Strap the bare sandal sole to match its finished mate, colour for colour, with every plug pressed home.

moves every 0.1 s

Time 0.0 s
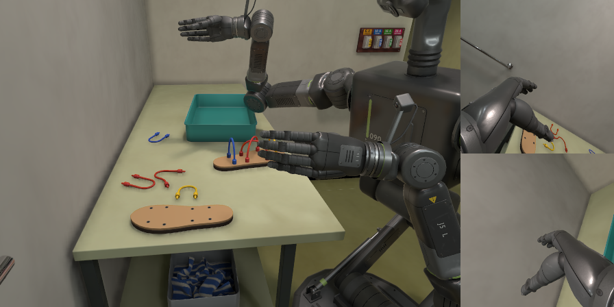C525 R470514498410508456456501590096t515488623i521606624m504606625r487607622l472604602e530578536 L528559382427516566567533566096t515512623i521394624m504394625r487393622l472396602e616628349

R501499499 L501499499
R502496499e498501497 L501497499
R503491500e494501489 L502492500e500495506
R503484500500500501500e492498483 L502485500500500501500e501489510
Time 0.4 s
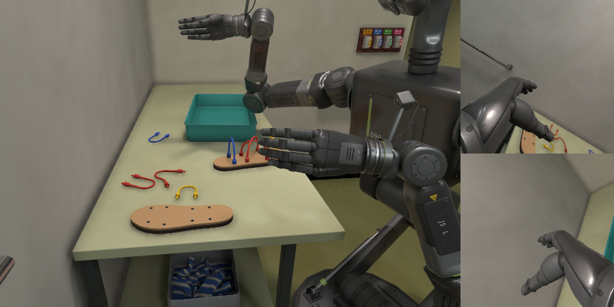C525 R470513499410508456456501590096t515488623i521606624m504606625r487607622l472604602e529578535 L528558382427517566567533566096t515512623i521394624m504394625r487393622l472396602e616627349

R503479500e493493480 L503479500e503483512
R503473500e493487479 L502474500e502477510
R503468500e492481478 L502469500e498473509
R502470499e494480480 L501471499e499473508
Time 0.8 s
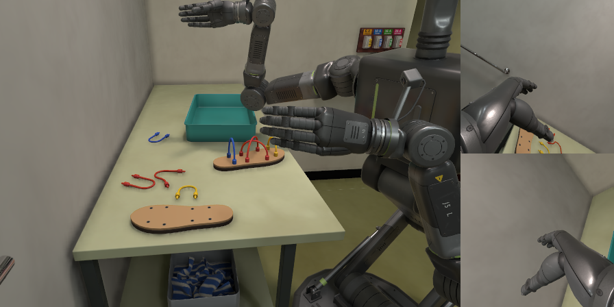C525 R471504499410507456456500590096t515488623i521606624m504606625r487607622l472604602e526573527 L529548382427516566567534566096t515512623i521394624m504394625r487393622l472396602e616619353

R501473499e497481483 L501473499e502474507
R500476499e500483486 L501476499e505475506
R500476499e500482487 L501476500e505475506
R501475499e500481487 L501476499e504475505
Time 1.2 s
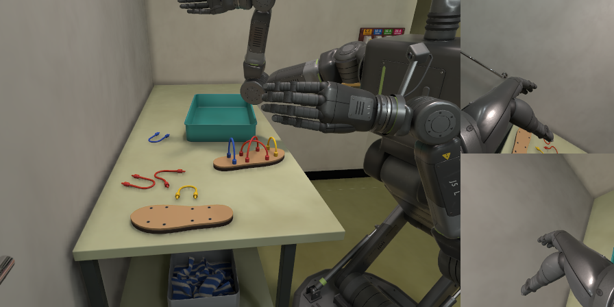C525 R471494499410507456456500590096t515488623i521606624m504606625r487607622l472604602e525566521 L529538382427516566567533566096t515512623i521394624m504394625r487393622l472396602e617609355

R501475499e500481487 L501476499e503475505
R501477498e501482487 L501477499e504476505
R500477498e501482487 L500477499e504476505
R500477498e501481487 L500477499e503476505
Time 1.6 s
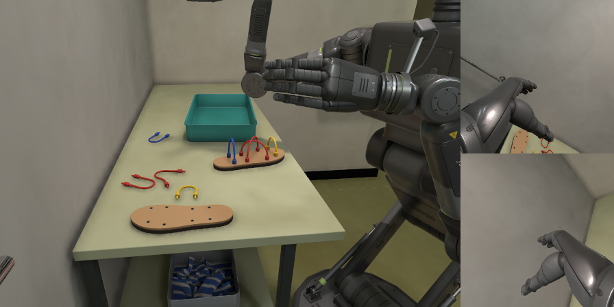C525 R471484499410507456456500590096t515488623i521606624m504606625r487607622l472604602e525558516 L529529382427516566567533566096t515512623i521394624m504394625r487393622l472396602e618600357

R500476499e500480487 L500477498e502476505
R500476499e499480485 L501476499e501476505
R500476499e499480484 L501477499e501476504
R500476498e499480483 L501477499e501477504
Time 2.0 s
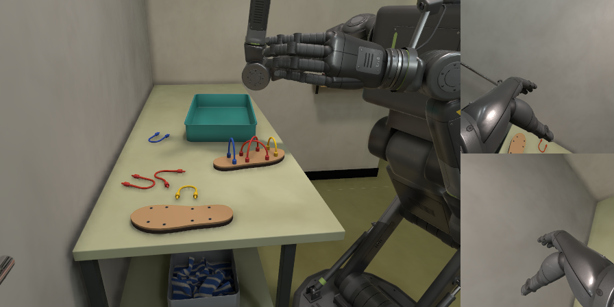C525 R471476499410508456456500590096t515488623i521606624m504606625r487607622l472604602e525551511 L528520382427516566567533566096t515512623i521394624m504394625r487393622l472396602e619591359

R501477498e499481483 L500479499e502478504
R501478499e499481481 L500479499e501478505
R501481499e499483479 L501481499e503479506
R501485499e501488478 L501486499e505483507
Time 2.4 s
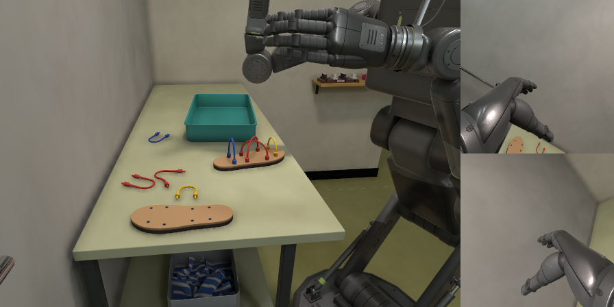C525 R470468499410508456456501590096t515488623i521606624m504606625r487607622l472604602e525544503 L528513382427516566567533566096t515512623i521394624m504394625r487393622l472396602e620582360

Re501493478 L501492499e504490506
R501496499
R501499498500500499500
hold
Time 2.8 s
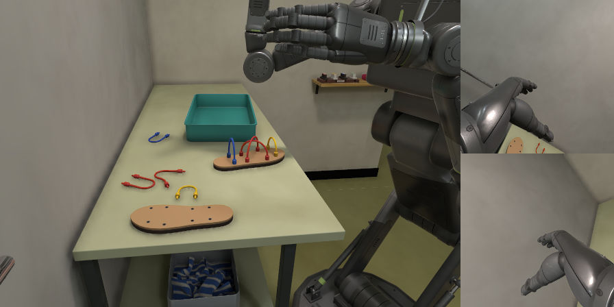C525 R470468498410508456456501590096t515488623i521606624m504606625r487607622l472604602e525543498 L528512382427516566567533566096t515512623i521394624m504394625r487393622l472396602e621580362

hold
hold
hold
Ri499500500m500490500r500497501
Ri497500500m500466493r500476499l501488505 L502499499500500499500
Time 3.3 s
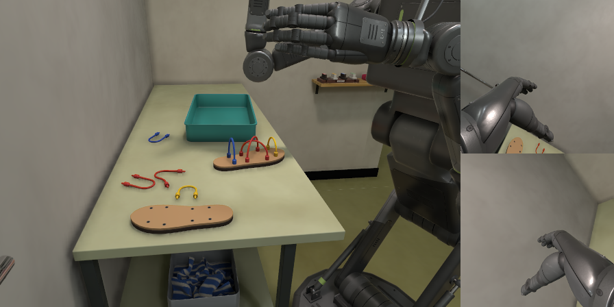C525 R470467498410508456456501590096t515488623i520606624m504599625r487604622l472604603e525542498 L528512382427516566567533566096t515512623i521394624m504394625r487393622l472396602e621580362

Ri495500500m501446471r501442481l505457504
Ri495500500m502453457r502442455l507438480
Rm501476463r503465451l505452456
Rl502481459
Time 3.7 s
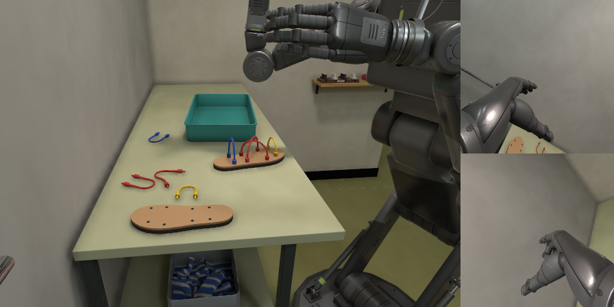C525 R470467498410508456456501590072t515488623i515605624m506545581r490540575l479537574e525542498 L528512382427517566567533566096t515512623i521394624m504394625r487393622l472396602e621580362

Rm501498493l500499478
Rm501499495l500501493
R502499499501500501500t500504501i500491502m500500496r500501496l501501496 L501499500t500497501i500503501m500504500r500504500l500503502
R501503498503499501500t500509502i500485502m500500498 L500500500499500501500t500491501i500509501m500509500r500510500l500507504e502499496
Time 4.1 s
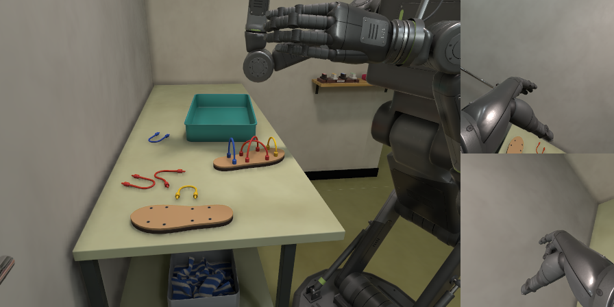C525 R470467498410508456456500590066t515490624i515600625m506544574r490540568l479539560e525542498 L528512382427517566567533566096t515510624i521397625m504396625r488396622l472397603e621580362

R500508496505497500500t500512501i500484501 L498502500498500501500t500488501i500511501m500512500r500512500l500509504e504498492
R497516494509495500500t500513500i500489500 L495506500495500502500t500488500i500512500m500512500r500512500l501509504
R496523491513492501500t500510500i500489500 L493509500493500502500t500489500i500511500m500512500r500512500l501508503
R494531489516490501500t500511500i500489500 L490512501491501503500t500488500i500511500m500512500r500512500l500509502
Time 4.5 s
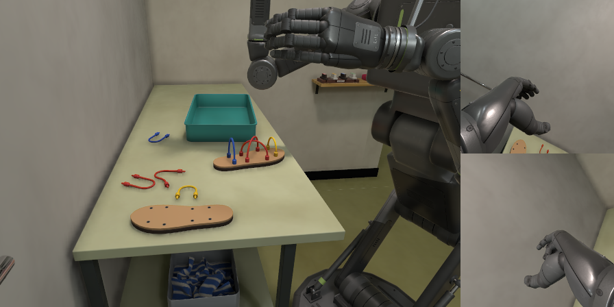C525 R469475496414514451449488585043t515505625i515582626m506544574r490540567l479539559e529548501 L526514382426520565567539564067t515494624i521413626m504412625r488413622l473409609e622579359

R494534488518489501500t500512500i500489500 L488514502489501503500t500487500i500511500m500512500r500512500l500512501
R493535487518489501500t500510500i500488500 L485516502488501504500t500489500i500511500m500512500r500512500l500513500
R493535487519489501500t500509500i500494500 L484517502487500504500t500490500i500512500m500512500r500512500l500512500
R493535487518489501500t500509500i500495500 L484518502487500504500t500491500i500507500m500507500r500505500l500505500
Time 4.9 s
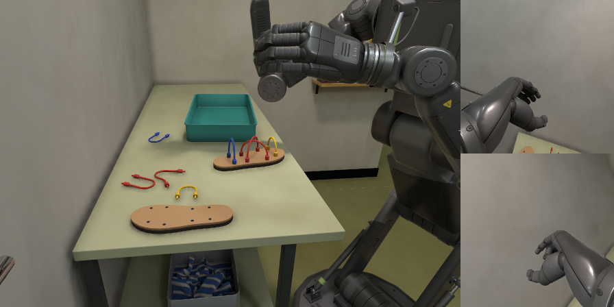C525 R466489491421525444438468572024t515518625i515571626m506543574r490540567l479539559e538560507 L519521383426527562565551556038t515480625i521428626m504428625r488428622l472426609e624579356

R493535486519489501500t500499500i500497500 L484519502486500504500t500496500i500506500m500505500r500505500l500505500
R493535486518489501500t500507498i501488497m500500499r500500498l500500499 L484518502486501504500t500497500i500504500m500503500
R494534486519489501500t500503500i500499500m499500500r500500499l500500501 L484518502486501504500t500499500i500502500m500501500r500503500l500503500
R493535486519489501500t500505499i500497499m499500500l500500501 L485518502486501504500t500492498i500505499m500502499
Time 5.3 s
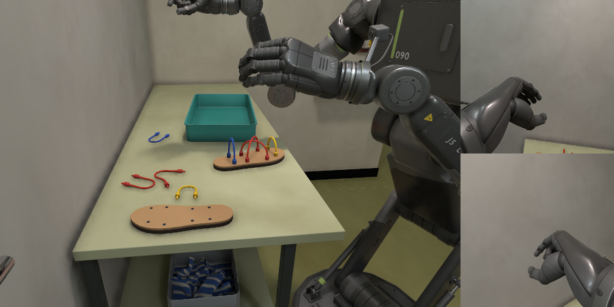C525 R463503486429539441430452553015t515524624i516565625m506543574r490540565l479539559e548566515 L513529384425534557563564544030t515476625i521432626m504431625r488431622l472429609e624577352

R493535486519489501500t500498501i499505501m500500501r500500501 L485519502486500504500t500498500i500501500m500501500
R493535486518489501500t500501500 L484518502487500505500i500499500
R493535486518489501500 L484518502487500505500i500498500
R493535486518489501500e514494526 L484518502486501504500
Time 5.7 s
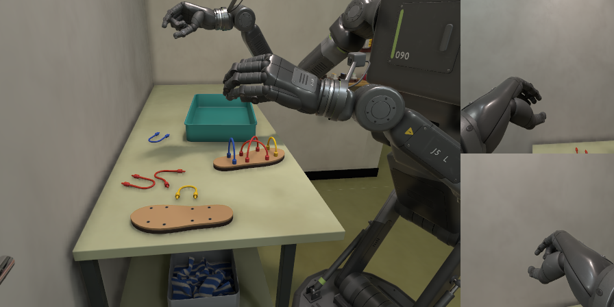C525 R461516481436550442425442532016t515524624i515567625m506543575r490540566l479539560e555568523 L507536385424539552560573533027t515474624i521432625m504432625r488432622l472429609e623575349

R493535486519489501500e511491526 L484518502486501504500
R494535486519489501500 L484518502486501504500
R494535486518489501500 L484518502487500504500
R493535485518489501500 L484518502486500504500
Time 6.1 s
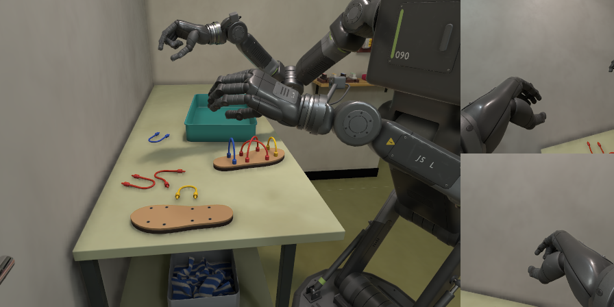C525 R458532476444565448423436503016t515525624i515568625m506543575r490540566l479539560e558564532 L500544386422545543556581516027t515475625i521432625m504432625r488432622l472429609e620571345

R493535485519489501500 L484519503487500504500
R493534485519489501500 L484519503486501504500
R493534485519489501500 L485518503487501504500
R493534485518489501500 L485517502487501504500
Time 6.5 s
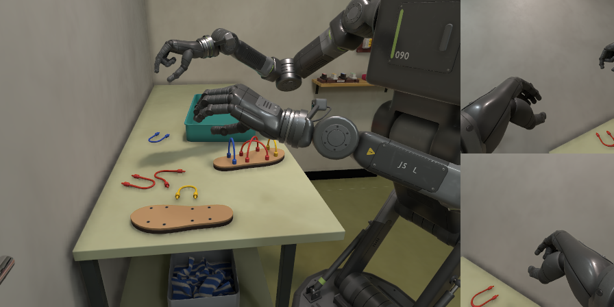C525 R455544471449574456425437479016t515525624i515568625m506543575r490540566l479539560e556558537 L494551387420547537552585502027t515475625i521432625m504432625r488432622l472429609e616568344

R494535485518489501500 L487516502488500503500
R494535485518489501500 L489512502490500503500
R494535485519488501500 L492509502492500502500
R494535485519488501500 L495506501495500502500
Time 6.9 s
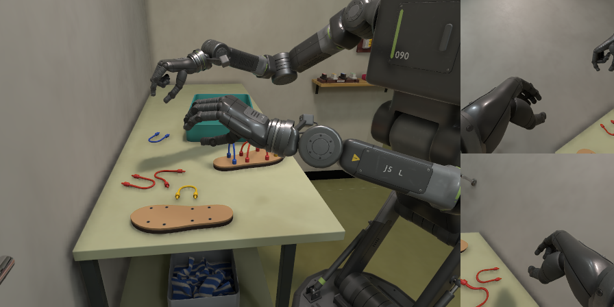C525 R452561465454584470432446450016t515525624i515568625m506543575r490540566l479539560e551552538 L488557388418549530549587489027t515475625i521432625m504432625r488432622l472429609e612566345

R494534485518489502500 L498504500497500501500
R495535484518489502500
R495535484518489501500
R495535484519489501500
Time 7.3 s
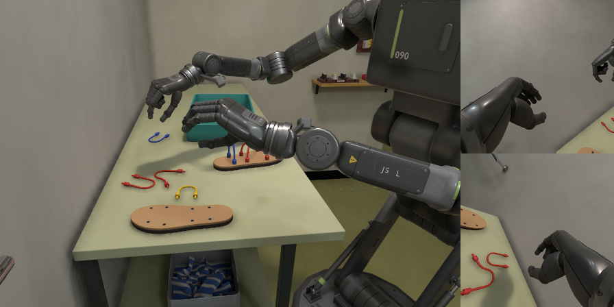C525 R449575460456589485442459430016t515525624i515568625m506543575r490540566l479539560e545551533 L488558388418549529548587488027t515475625i521432625m504432625r488432622l472429609e611566345

R494535485519489501500
R494536484519489501500
R494536485519489501500
R494536484518489501500
